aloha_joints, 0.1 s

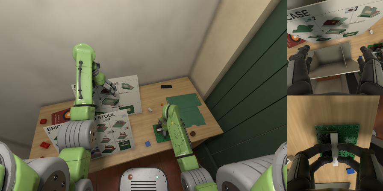R joints -11 -23 39 78 142 115 -39, 398 -138 42, 1 0 -100, -98 -20 -1, 10, tips 18 -14 130, 18 12 130, -18 13 130, -18 -14 130. L joints 5 -8 88 35 67 -156 152, 518 234 302, 0 0 -100, -1 -100 0, 126, tips 18 74 147, 18 -74 147, -18 -74 147, -18 74 147. Torso joints 826. Base. Head 0 55. Camera 104 0 863, 57 0 -82, 0 -100 0
[0.085, -0.136, 1.541, 0.615, 1.176, -2.729, 2.654, 1.00, 0.018, 0.074, 0.147, 0.018, -0.074, 0.147, -0.018, -0.074, 0.147, -0.018, 0.074, 0.147, -0.185, -0.406, 0.684, 1.367, 2.475, 2.007, -0.679, 0.08, 0.018, -0.014, 0.130, 0.018, 0.012, 0.130, -0.018, 0.013, 0.130, -0.018, -0.014, 0.130, 0.826, 0.000, 0.000, 0.000, 0.000, 0.961]

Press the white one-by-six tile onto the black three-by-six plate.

[0.085, -0.136, 1.541, 0.615, 1.176, -2.729, 2.654, 1.00, 0.018, 0.074, 0.147, 0.018, -0.074, 0.147, -0.018, -0.074, 0.147, -0.018, 0.074, 0.147, -0.186, -0.401, 0.672, 1.362, 2.485, 1.989, -0.670, 0.06, 0.018, -0.014, 0.130, 0.018, 0.010, 0.129, -0.018, 0.009, 0.128, -0.018, -0.009, 0.127, 0.826, 0.000, 0.000, 0.000, 0.002, 0.960]
